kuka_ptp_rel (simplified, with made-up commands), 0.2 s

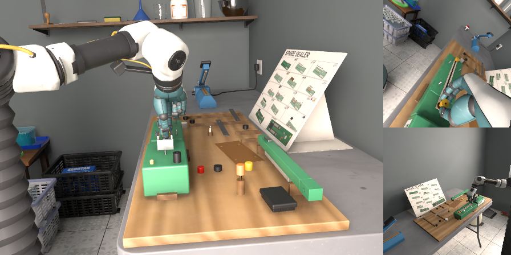R joints 8 36 96 65 -78 -51, 435 -338 99, -1 0 -100, 58 82 0, 11, tips 15 32 124, 24 58 126, 6 59 125, -11 43 56, -22 42 51. Torso joints 397. Base. Camera 29 -969 315, 59 76 -27, 78 -62 -5

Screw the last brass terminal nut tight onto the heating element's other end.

PTP_REL {A1 0.02, A2 -0.33, A3 -0.57, A4 -0.22, A5 0.20, A6 -0.53}
GRIP(0.0)
